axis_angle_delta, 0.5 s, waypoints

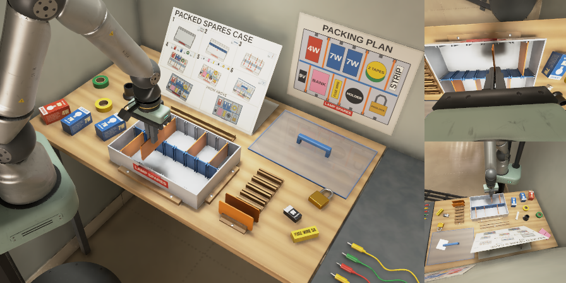R 387 -27 124, 0 0 -100, -40 92 0, 2. Base. Camera -4 -884 1016, 41 59 -70, 83 -56 1

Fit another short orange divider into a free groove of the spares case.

position: -0.3 0.7 -0.9; rotation: 0.16 0.02 -0.99 2.1; gripper: 0.0
